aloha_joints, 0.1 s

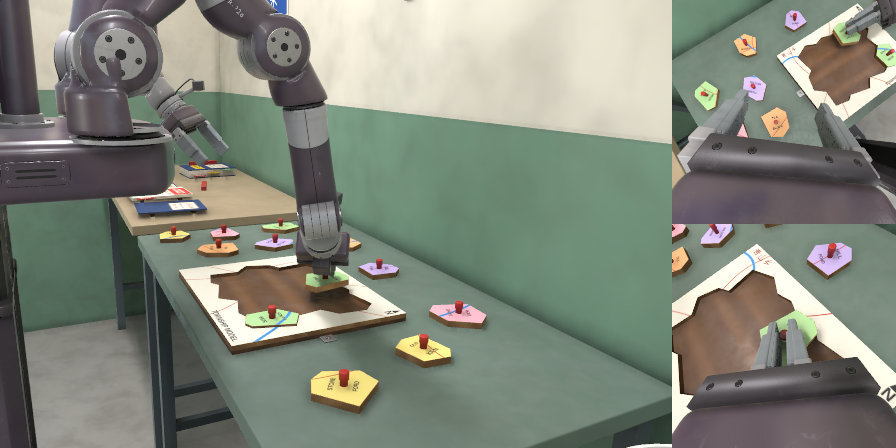R joints 1 37 83 51 112 46 12, 443 -46 68, 39 66 -64, 86 -51 -1, 13. L joints 58 24 21 131 82 43 -6, 319 319 252, 55 -40 -73, -69 -71 -13, 94. Torso joints 830. Base. Camera -36 -1005 431, 45 86 -25, 89 -46 2
[1.019, 0.427, 0.365, 2.283, 1.431, 0.758, -0.100, 1.00, 0.021, 0.643, 1.441, 0.892, 1.948, 0.810, 0.208, 0.14, 0.830, 0.000, 0.000, 0.000]

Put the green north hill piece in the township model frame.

[1.019, 0.455, 0.360, 2.282, 1.454, 0.755, -0.131, 1.00, 0.025, 0.692, 1.425, 0.863, 1.944, 0.786, 0.204, 0.00, 0.836, 0.000, 0.000, 0.000]
